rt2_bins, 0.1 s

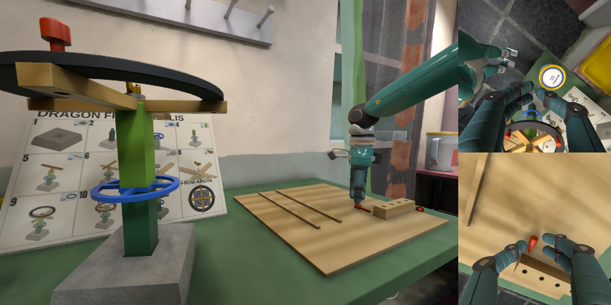R 307 -662 47, 0 0 -100, 24 -97 0, 25, tips 0 -22 146, 12 20 147, -12 20 146. L 386 154 373, 0 0 -100, 96 28 0, 3, tips 0 11 145, 12 -9 146, -12 -9 146. Base. Head -40 6. Camera 178 -59 230, 76 -64 -10, -64 -76 0

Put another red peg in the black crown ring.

0 128 128 126 127 127 129 205 128 128 128 128 128 128 128 128 128 128 128 128 128 128 128 249 128 128 128 128 128 128 128 128 128 128 128 128 128 128
